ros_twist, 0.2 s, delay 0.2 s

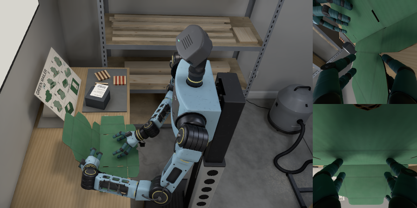R 384 -52 30, 81 8 -59, -9 100 0, 95, tips 18 -56 131, 19 55 131, -19 55 131, -19 -56 131. L 499 68 105, 13 -86 -49, 60 46 -66, 57, tips 19 45 131, 19 -28 131, -19 -28 131, -19 39 131. Base. Camera 270 917 1324, -6 -71 -70, -100 2 6

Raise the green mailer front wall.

right_twist: {linear: {x: 0.000, y: 0.002, z: 0.000}, angular: {x: 0.00, y: 0.00, z: 0.00}}
right_gripper: {position: 0.095}
right_thumb: {thumb_x: 0.003, thumb_y: 0.005, thumb_z: 0.000}
right_index: {index_x: 0.000, index_y: 0.000, index_z: 0.000}
right_middle: {middle_x: 0.000, middle_y: 0.000, middle_z: 0.000}
right_ring: {ring_x: 0.000, ring_y: 0.000, ring_z: 0.000}
left_twist: {linear: {x: -0.078, y: -0.008, z: 0.024}, angular: {x: 0.00, y: -0.19, z: -0.25}}
left_gripper: {position: 0.070}
left_thumb: {thumb_x: 0.001, thumb_y: 0.023, thumb_z: 0.001}
left_index: {index_x: 0.000, index_y: -0.037, index_z: 0.000}
left_middle: {middle_x: 0.000, middle_y: -0.038, middle_z: 0.000}
left_ring: {ring_x: 0.000, ring_y: 0.027, ring_z: 0.001}
cmd_vel: {linear: {x: 0.000, y: 0.000}, angular: {z: 0.00}}
